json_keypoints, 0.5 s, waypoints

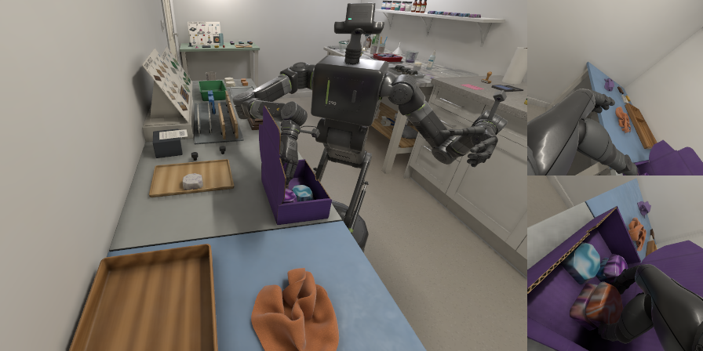R 588 -60 61, 29 -33 -90, 77 64 1, 59, tips 15 9 125, 23 83 126, 6 82 125, -10 42 56, -22 42 51. L 440 417 248, 60 -79 -6, -80 -61 2, 96, tips 15 12 123, 21 -106 124, 4 -106 125, -13 -107 122, -28 -104 102. Base. Camera 1331 270 590, -74 -39 -54, -47 88 1
{"right": {"points": [552.7, -20.0, 169.1, 557.5, -85.0, 60.9, 618.0, -34.2, 61.9], "thumb": [15.2, 8.7, 124.6], "index": [23.4, 83.4, 125.7], "middle": [6.5, 82.0, 125.4], "ring": [-10.4, 42.4, 55.8], "little": [-21.9, 41.5, 50.9]}, "left": {"points": [367.4, 512.5, 255.6, 393.8, 382.0, 249.4, 486.0, 452.3, 246.5], "thumb": [15.0, 12.0, 123.1], "index": [21.1, -105.6, 124.2], "middle": [4.0, -106.2, 125.3], "ring": [-12.6, -106.9, 121.5], "little": [-28.1, -104.4, 102.2]}, "base": [0.0, 0.0, 0.000]}

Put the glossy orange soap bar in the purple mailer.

{"right": {"points": [552.6, -20.9, 160.1, 563.4, -81.1, 51.9, 612.7, -39.6, 52.9], "thumb": [16.1, 14.2, 124.1], "index": [23.1, 80.0, 125.2], "middle": [5.6, 78.9, 124.8], "ring": [-10.6, 42.6, 55.5], "little": [-21.3, 41.1, 51.2]}, "left": {"points": [366.9, 512.8, 255.7, 393.2, 382.2, 249.5, 485.5, 452.5, 246.8]}, "base": [0.1, -0.1, 0.000]}
